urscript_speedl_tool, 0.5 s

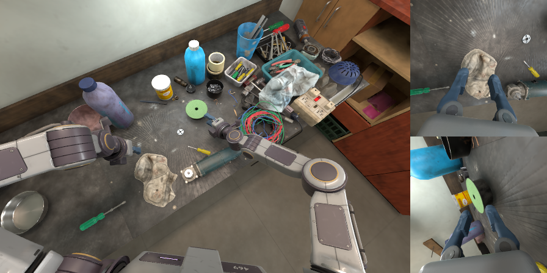R 16 623 324, -55 44 71, 27 90 -34, 25. L -256 516 145, -3 98 19, 99 0 16, 36. Base. Camera 689, 0 93 36, 100 0 0

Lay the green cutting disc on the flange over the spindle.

speedl(in_tool([0.000, 0.001, 0.067, 0.00, 0.00, 0.00]), a=5) # right
rq_move(166) # right
speedl(in_tool([0.000, 0.000, 0.000, 0.00, 0.00, 0.00]), a=5) # left
rq_move(128) # left
set_base([0.000, 0.000, 0.000])
